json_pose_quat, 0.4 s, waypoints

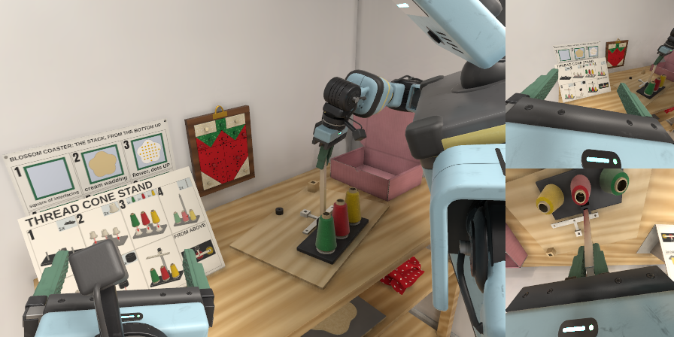R 413 -271 243, 25 -5 -97, 21 98 0, 14. L 405 425 418, 72 -70 -7, -68 -68 -27, 110. Base. Camera 155 604 633, 45 -80 -40, -89 -46 -8
{"right": {"position": [0.413, -0.271, 0.243], "rotation": [0.129, 0.104, 0.986, -0.011], "gripper": 0.014}, "left": {"position": [0.405, 0.425, 0.418], "rotation": [0.167, 0.633, -0.365, 0.662], "gripper": 0.110}, "base": [0.000, 0.000, 0.000]}

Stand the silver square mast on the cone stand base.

{"right": {"position": [0.412, -0.271, 0.228], "rotation": [0.130, 0.104, 0.986, -0.011], "gripper": 0.000}, "left": {"rotation": [0.167, 0.634, -0.365, 0.661]}}
